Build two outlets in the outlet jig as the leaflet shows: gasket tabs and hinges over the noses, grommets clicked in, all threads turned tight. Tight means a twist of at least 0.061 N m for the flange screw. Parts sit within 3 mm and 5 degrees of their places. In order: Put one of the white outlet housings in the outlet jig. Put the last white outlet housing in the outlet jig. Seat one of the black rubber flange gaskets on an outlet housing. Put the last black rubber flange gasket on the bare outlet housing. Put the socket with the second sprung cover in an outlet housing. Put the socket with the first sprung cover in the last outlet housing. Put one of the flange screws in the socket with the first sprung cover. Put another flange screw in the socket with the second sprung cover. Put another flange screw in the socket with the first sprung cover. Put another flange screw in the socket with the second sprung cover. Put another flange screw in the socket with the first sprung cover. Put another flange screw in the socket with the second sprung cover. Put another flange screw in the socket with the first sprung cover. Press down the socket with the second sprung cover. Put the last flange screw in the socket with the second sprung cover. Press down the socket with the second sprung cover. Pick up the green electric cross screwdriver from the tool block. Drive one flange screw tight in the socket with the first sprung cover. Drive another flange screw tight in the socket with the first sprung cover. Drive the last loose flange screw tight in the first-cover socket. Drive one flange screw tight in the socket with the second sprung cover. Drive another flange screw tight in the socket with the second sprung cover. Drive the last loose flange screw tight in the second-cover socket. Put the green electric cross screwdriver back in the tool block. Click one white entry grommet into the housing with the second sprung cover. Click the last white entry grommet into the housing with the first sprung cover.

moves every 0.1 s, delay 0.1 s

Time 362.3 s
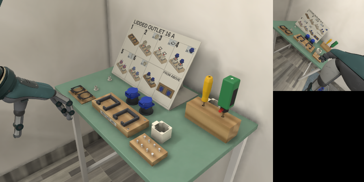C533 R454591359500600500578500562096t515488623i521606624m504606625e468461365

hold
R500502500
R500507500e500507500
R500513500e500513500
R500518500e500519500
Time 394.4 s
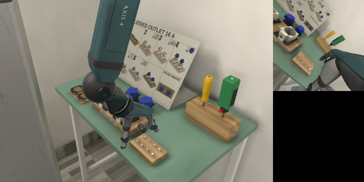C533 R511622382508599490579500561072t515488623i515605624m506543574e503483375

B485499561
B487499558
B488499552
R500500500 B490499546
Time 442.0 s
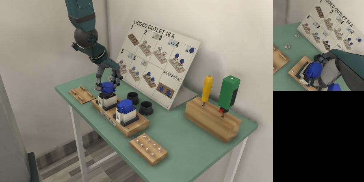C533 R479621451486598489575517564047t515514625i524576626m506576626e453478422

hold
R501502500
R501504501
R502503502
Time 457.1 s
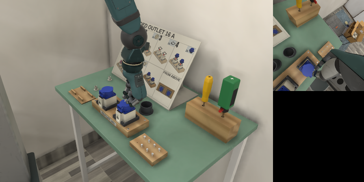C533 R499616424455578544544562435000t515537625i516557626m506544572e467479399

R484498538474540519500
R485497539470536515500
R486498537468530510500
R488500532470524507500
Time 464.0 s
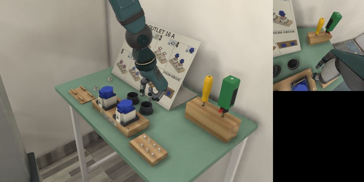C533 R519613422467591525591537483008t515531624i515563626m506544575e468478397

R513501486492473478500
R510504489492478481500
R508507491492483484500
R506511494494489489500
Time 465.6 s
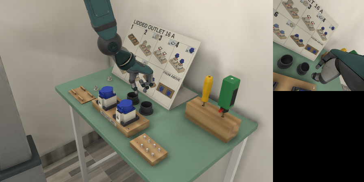C533 R509619446500600501592500539008t515531624i515563626m506544575e460483414

R500499499 B544502546
B533501532
B518501517
R502500497 B505500501
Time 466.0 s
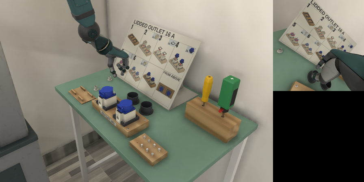C533 R488618473500600501586500550008t515531624i515563626m506544575e441483438

B500500486
B500500472
B502500459
R499500501 B503500448
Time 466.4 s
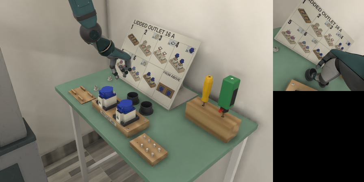C533 R493619467500600501589500545008t515531624i515563626m506544575e442483437

B503500439
R501500499 B503500433
B504500429
B504500426
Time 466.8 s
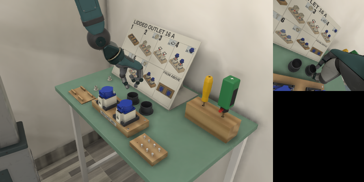C533 R505619446500600501596500528008t515531624i515563626m506544575e449483427

B504500427
B504500431
B504500438
B503500447
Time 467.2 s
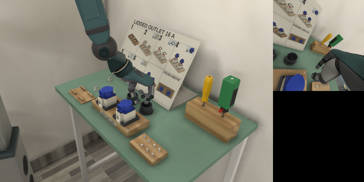C533 R513619420500600501600500506008t515531624i515563626m506544575e455483413

B502500457
B501500469
R500500500 B501500482
hold
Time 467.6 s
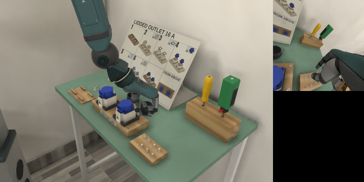C533 R516619405500600501600500494008t515531624i515563626m506544575e457483404

R499500501
hold
hold
R500510500i500499500
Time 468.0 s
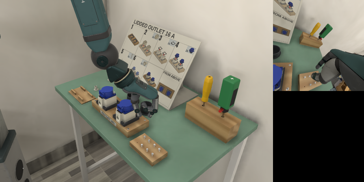C533 R515619405500600501600500494008t515531624i515563626m506544575e457483404

R500522500t500501500
R500528499499499500500
R501529498
R500526499
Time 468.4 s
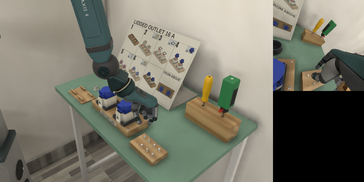C533 R515628405500600500600500495007t515531624i516562626m506544575e460490404

R499522499
R500518499
R500514499
hold
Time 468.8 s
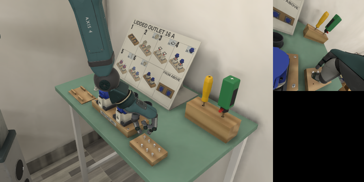C533 R516637404500600500600500495006t515531624i516562626m506544575e463499403

R500501500
R500500500
hold
R500501500
R500504500
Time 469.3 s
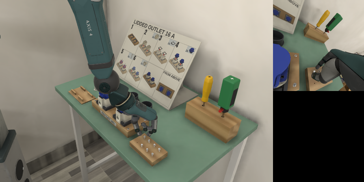C533 R515639404500600500600500495006t515531624i516562626m506544575e463501403

R500506500
R500506500
R501504500
hold
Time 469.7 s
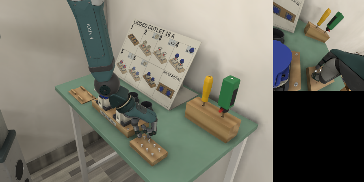C533 R516641404500600500600500495006t515531624i516562626m506544575e464503403

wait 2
Rt500504500i501495500
hold
Rt500504500i501495500
Rt499500500i500499500
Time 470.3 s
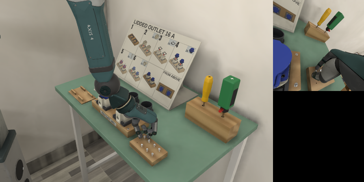C533 R516641404500600500600500495002t515534624i516559626m506544575e464503403

Rt500501500i500498500m500500499
Rt500503500
Rt500501500
Ri500498499m500500499
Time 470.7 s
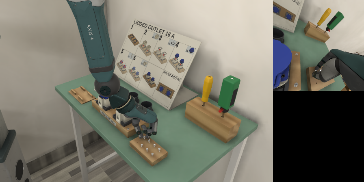C533 R516641404500600500600500495000t515536624i516556626m506544574e464503403

Rt500501499i500497499
Rm500500499
hold
Rt500502500
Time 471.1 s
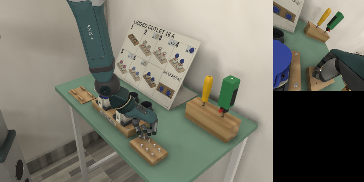C533 R516641404500600500600500495000t515536624i516555625m506544573e464503403

hold
Rt500501500i500499500
Rt500500499i500501500
Rt500498500i500502500
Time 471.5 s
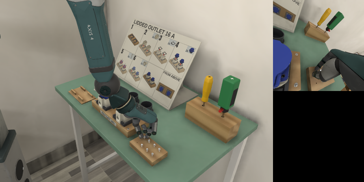C533 R516641404500600500600500495000t515536624i516555626m506544573e464503403

Rt500496500i500503500
hold
Rt500499500i499504500m500500501
hold
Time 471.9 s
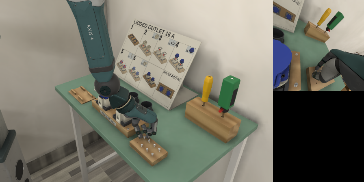C533 R516641404500600500600500495003t515533624i516558626m506544573e464503403

hold
Ri500501500m500500501
R499500499
hold
R500500499t500499500
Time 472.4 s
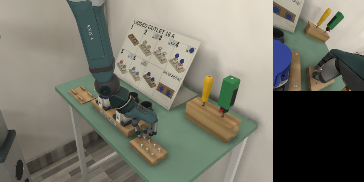C533 R516641404500600500600500494004t515533624i516561625m506544574e464503403

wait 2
Rt500504500i500495500
hold
Rt500504500
Rt500501500
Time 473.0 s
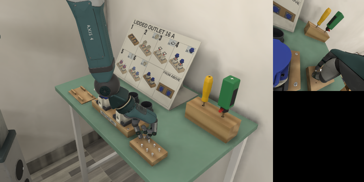C533 R516641404500600500600500494001t515535624i516558626m506544574e464504403

Rm500500499
Rt500501500i500498500
Rm500500498
Ri500498499
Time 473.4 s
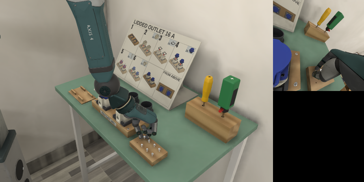C533 R516641404500600500600500494000t515535624i516557626m506544574e464504403

hold
hold
hold
R500499500
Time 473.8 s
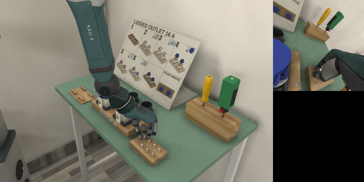C533 R516641404500600500600500494000t515536625i516556625m506544572e464504403

R500498500
R500496500
R500494500
R500492500
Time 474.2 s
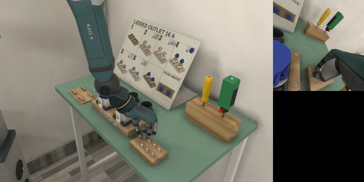C533 R516640404500600500600500494000t515535625i516556625m506544572e464503403

R500487500t500502499
R499480500
R500469500
R500460501498497501500
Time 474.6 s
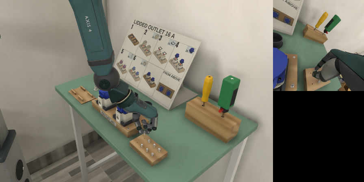C533 R516634404501600500600499494000t515536624i516556625m506544572e462497403

R499458508492486506500
R498462517486474513500
R498477523482464517500
R497493525481457518500
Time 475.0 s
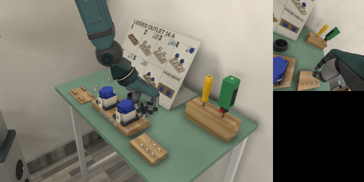C533 R515617407493599487599509515000t515536624i516556625m506544572e456481406

R495500525483454519500
R493502525485454519500
R491503525487453518500
R489503524490452517500
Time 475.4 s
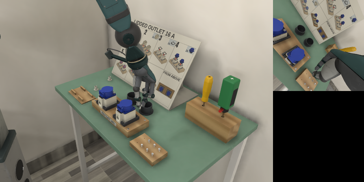C533 R512615416488588454563543565000t515536624i516556625m506544572e456481414

R488502522492452517500
R487502520494452518500
R487501518497452519500
R487500516499452520500
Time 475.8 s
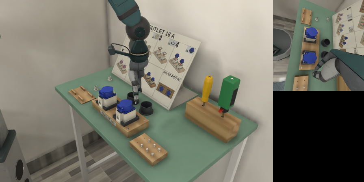C533 R507616425507580440492560580000t515536624i516556625m506544572e457486423

R488499515502452520500
R489499514505453521500
R491498512508455522500
R492498511510458522500
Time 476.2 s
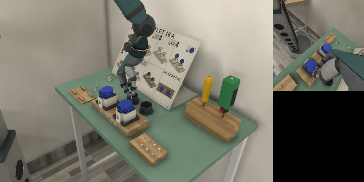C533 R502616432522586454425545549000t515536624i516556625m506544572e458492429

R494498510511463521500
R496500508512469519500
R498506506510477515500
R499512503508485510500
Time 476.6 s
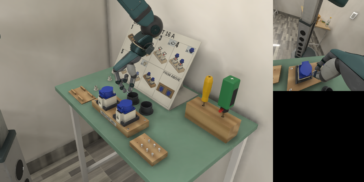C533 R499615437512597480401512501000t515536624i516556625m506544572e460500432

R499516500504492505500
R500516497
R500510498500500500500
R500504499
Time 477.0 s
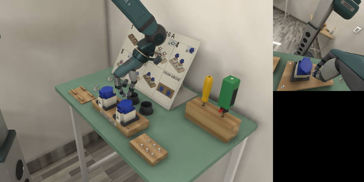C533 R498622437504599488401503487000t515536624i516556625m506544572e461509432

hold
hold
R501501499498503500500
R501503498497504501500
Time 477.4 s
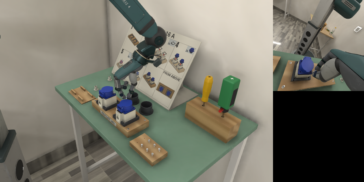C533 R498623437504599488401503488000t515536624i516556625m506544572e462510432

R501504499498503501500
R501503499
R500502500
R500502500
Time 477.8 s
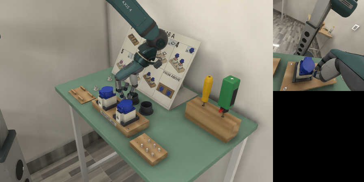C533 R499624437503599485400501492000t515536624i516556625m506544572e462513432

R500504499
R500505499
hold
hold
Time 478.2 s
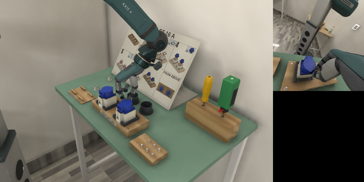C533 R499626436503599485400502492000t515536624i516556625m506544572e462515432

hold
Rt500501500i500499500
R499501499t500499500i500499500
Rt500498500i500502500
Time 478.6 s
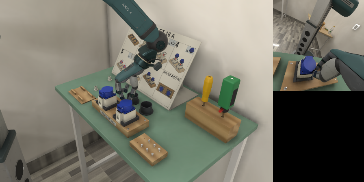C533 R499626436503599485400502492000t515536624i516556625m506544572e462515432

Rt500497500i500503500
Rt500498500
Rt500499500i499503500
R500500502m500500501
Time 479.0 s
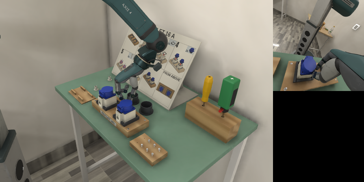C533 R499626436503599485400502492003t515533624i516558625m506544572e462515431

R500500504
R500501505i500501500m500500502
R500501504500500501500
hold
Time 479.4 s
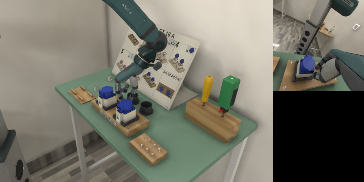C533 R499626437503599485400502492004t515533624i516560625m507544573e462515432

R500500500500500500500
hold
hold
hold
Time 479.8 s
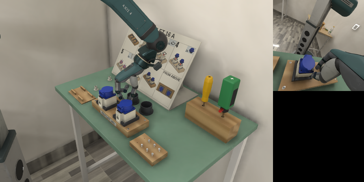C533 R499626438502599484400501491004t515533624i516560625m507544574e462516433

Rt500504500i500495500
R500500501
Rt500504500i500495500
Rt500504500i501495500
Rt500504500i501495500
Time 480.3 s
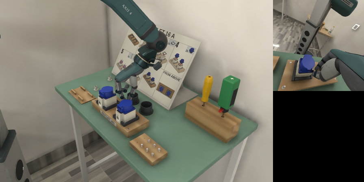C533 R499626438502599484400501491000t515537624i516556626m507544574e462516433

Rt500504500
Rt500504500
Rt500501500i500497499
Rm500500499
R500500499t500501499i500497499m500500498
hold
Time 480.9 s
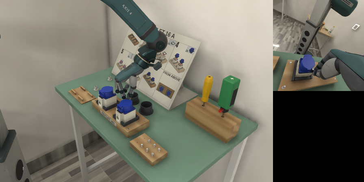C533 R499626438502599484400501491000t515539625i517552626m507544574e462516433

R501500498
hold
Ri500497499
hold
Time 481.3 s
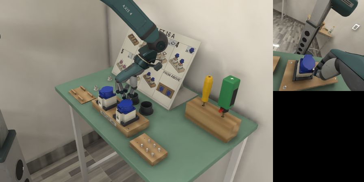C533 R499626437502599485400501491000t515539624i517552626m507544573e462516432

hold
R499489507t500501500i500498500
R499477512498500498500t500497500i499504500m500500501
R500471506494509493500t501493500i499510500
R501472494490520488500t501492500i499512500m500500502
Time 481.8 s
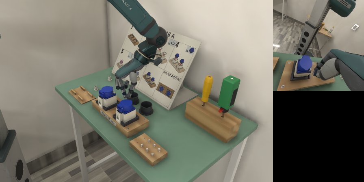C533 R499622440504599483400502491000t515538624i517551626m507544573e461512434

R504482484487530482500t500494500
R505494481486538479500
R506500480487542478500
R507501480490544479500
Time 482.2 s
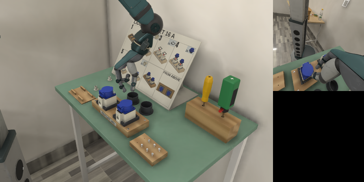C533 R501614434516591462410529531007t515531624i516563626m507544575e459496431

R508500479492546480500
R509500479494546481500
R509500478497546482500
R508500478499547482500
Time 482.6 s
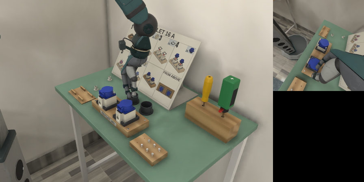C533 R504614425508580441461557572008t515531624i516563626m507544575e458489424

R508499477501547482500
R508499477503546483500
R508498477506547483500
R508498477508547483500
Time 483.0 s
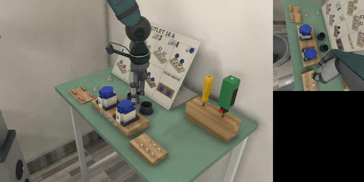C533 R508614415487582444533556576008t515531624i516563626m507544575e456482416

R507498476510546483500
R506498475512545483500
R504499474514544482500
R503501473515543481500
